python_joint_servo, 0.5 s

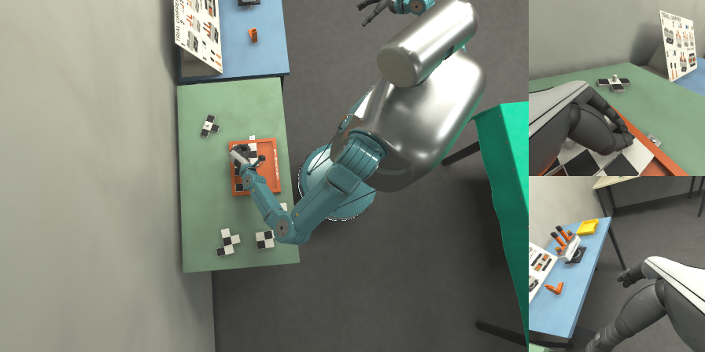R joints -28 18 44 143 50 -76 73, 319 -371 247, 51 63 -59, 54 -77 -35, 96, tips 15 -12 123, 21 106 124, 4 106 125. L joints 8 56 -45 87 -1 1 112, 431 286 35, 22 -71 -67, -95 -31 1, 7, tips 15 -30 125, 16 -58 126, 7 -44 66. Torso joints 409. Base. Camera 97 578 1399, 14 -17 -98, -82 -58 -1
right.servo_j([-0.487, 0.319, 0.761, 2.491, 0.879, -1.330, 1.267])
right.gripper.move(0.096)
right.move_thumb(0.015, -0.012, 0.123)
right.move_index(0.021, 0.106, 0.124)
right.move_middle(0.004, 0.106, 0.125)
left.servo_j([0.141, 0.972, -0.791, 1.526, -0.016, 0.022, 1.958])
left.gripper.move(0.007)
left.move_thumb(0.015, -0.030, 0.125)
left.move_index(0.016, -0.058, 0.126)
left.move_middle(0.007, -0.044, 0.066)
torso.move(0.409)
base.move(0.000, 0.000, 0.000)

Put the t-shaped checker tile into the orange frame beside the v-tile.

left.servo_j([0.140, 0.991, -0.791, 1.556, -0.008, 0.006, 1.963])
left.gripper.move(0.020)
left.move_thumb(0.015, -0.022, 0.124)
left.move_index(0.015, -0.071, 0.125)
left.move_middle(0.007, -0.043, 0.071)
